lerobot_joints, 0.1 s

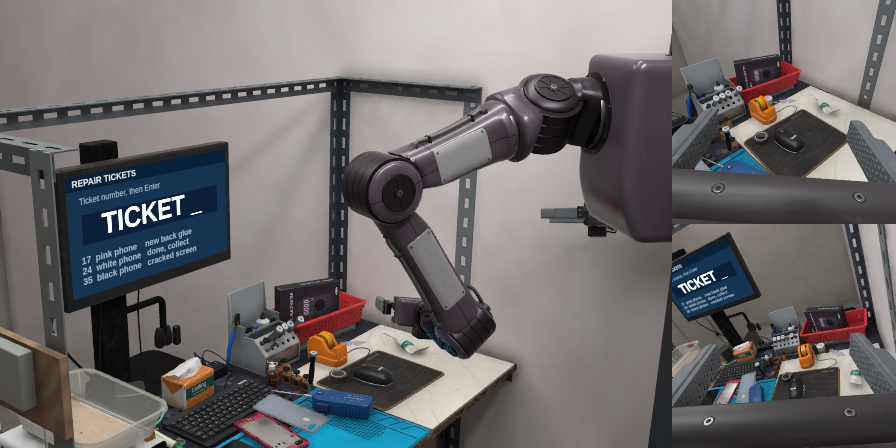R joints -6 18 -14 113 -43 -5 -141, 471 21 422, 51 85 -12, 80 -52 -31, 110. L joints -55 66 -35 114 72 6 -138, 292 369 300, 98 5 -21, 3 -99 -14, 110. Torso joints 945. Camera -1103 719 850, 95 -14 -26, -14 -99 2
{"right_j1.pos": -5.5, "right_j2.pos": 18.4, "right_j3.pos": -14.1, "right_j4.pos": 113.1, "right_j5.pos": -43.1, "right_j6.pos": -5.2, "right_j7.pos": -141.1, "right_grip.pos": 100, "left_j1.pos": -54.7, "left_j2.pos": 66.4, "left_j3.pos": -34.8, "left_j4.pos": 113.6, "left_j5.pos": 72.0, "left_j6.pos": 6.1, "left_j7.pos": -138.0, "left_grip.pos": 100, "t1.pos": 945.0}

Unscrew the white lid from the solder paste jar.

{"right_j1.pos": -6.0, "right_j2.pos": 18.7, "right_j3.pos": -14.9, "right_j4.pos": 113.9, "right_j5.pos": -42.1, "right_j6.pos": -5.9, "right_j7.pos": -143.3, "right_grip.pos": 100, "left_j1.pos": -51.3, "left_j2.pos": 70.5, "left_j3.pos": -30.7, "left_j4.pos": 116.0, "left_j5.pos": 65.8, "left_j6.pos": -4.0, "left_j7.pos": -133.2, "left_grip.pos": 64, "t1.pos": 945.0}
